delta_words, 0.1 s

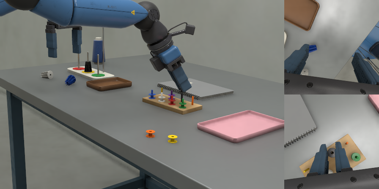R 120 263 1098, 50 85 15, 30 0 -95, 19. L -234 198 1241, 1 100 0, -56 1 -83, 94. Camera 323, 1 26 97, 100 -2 0

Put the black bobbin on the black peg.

R down 2 close 19 L right 0
